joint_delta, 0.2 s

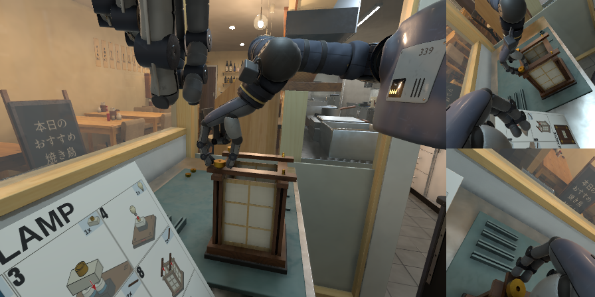R joints 95 2 -101 96 61 -96 117, 509 58 238, 0 -1 -100, 92 -39 0, 29, tips 15 25 124, 24 69 125, 7 69 125, -10 40 66, -22 39 60. L joints 86 60 -63 72 118 -102 -69, 521 370 384, 0 0 -100, 0 100 0, 20, tips 15 -29 124, 24 -65 125, 6 -64 125, -10 -40 66, -21 -39 60. Torso joints 766. Base. Camera 482 520 380, 4 -97 -24, -100 -5 2

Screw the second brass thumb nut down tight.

R502585501580444649292500t500500500i500500500m500500500l500500499 L502499500500500499502501t500500500i500500500m500500500r500500499l501500499 T499 B500500500
